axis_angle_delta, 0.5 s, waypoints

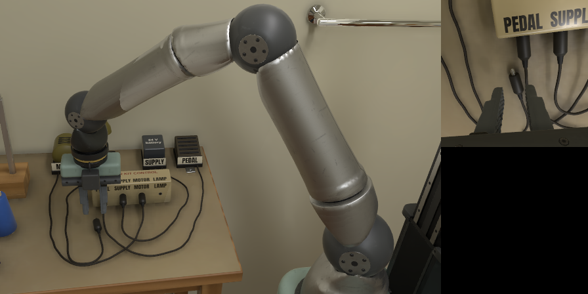R 488 -256 55, 0 0 -100, -100 1 0, 24. Camera 425 537 701, -20 -82 -53, -98 19 8

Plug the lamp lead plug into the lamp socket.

position: 1.2 0.6 -2.1; rotation: 0.00 0.00 1.00 10.9
